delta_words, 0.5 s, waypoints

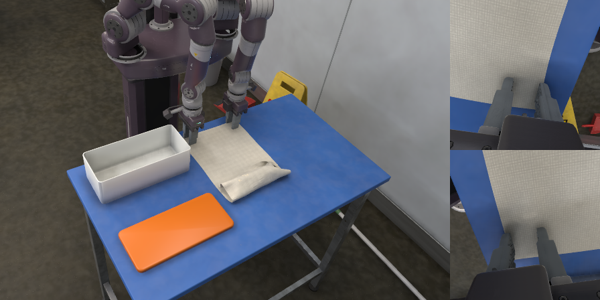R -23 1002 1101, -1 100 1, 56 1 -83, 30. L 134 1003 1207, 0 100 1, -56 0 83, 30. Base. Camera 1016, 7 69 72, 99 -11 0

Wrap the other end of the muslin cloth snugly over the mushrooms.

R down 3 near 1 L down 2 near 1 B500500500
